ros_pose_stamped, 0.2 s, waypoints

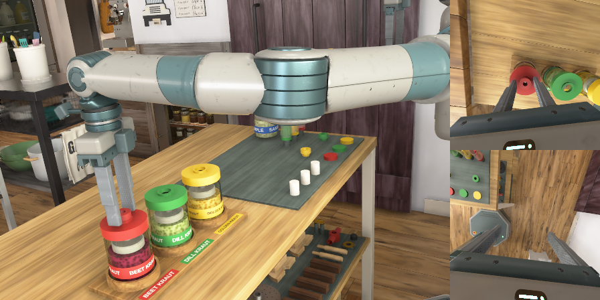R 348 -464 278, 0 0 -100, 0 -100 0, 128. L 571 677 153, 0 0 -100, 29 -96 0, 46. Base. Camera -35 1207 532, 53 -78 -34, -84 -53 -10
right_pose: {position: {x: 0.3483, y: -0.4637, z: 0.2783}, orientation: {x: 1.000, y: 0.000, z: -0.001, w: 0.000}}
right_gripper: {position: 0.1280}
left_pose: {position: {x: 0.5710, y: 0.6771, z: 0.1535}, orientation: {x: 0.989, y: 0.146, z: -0.001, w: 0.002}}
left_gripper: {position: 0.0464}
base: {forward: 0.0000, left: 0.0000, turn_left: 0.000}

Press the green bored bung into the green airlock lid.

right_pose: {position: {x: 0.3483, y: -0.4641, z: 0.2779}, orientation: {x: 1.000, y: 0.000, z: -0.001, w: 0.000}}
left_pose: {position: {x: 0.5713, y: 0.6760, z: 0.1628}, orientation: {x: 0.989, y: 0.146, z: 0.001, w: -0.002}}
